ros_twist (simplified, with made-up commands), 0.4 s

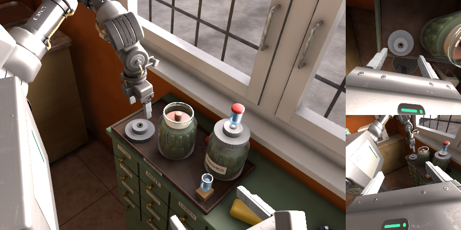R 379 -227 383, -7 94 -32, 100 7 0, 110. L 428 294 139, 9 3 -100, 27 -96 0, 80. Camera 214 -414 803, 31 66 -69, 92 -39 5

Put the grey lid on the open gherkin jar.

right_twist: {linear: {x: 0.000, y: 0.000, z: 0.000}, angular: {x: 0.00, y: 0.00, z: 0.00}}
right_gripper: {position: 0.110}
left_twist: {linear: {x: -0.001, y: 0.019, z: -0.071}, angular: {x: -0.06, y: 0.18, z: 0.22}}
left_gripper: {position: 0.080}
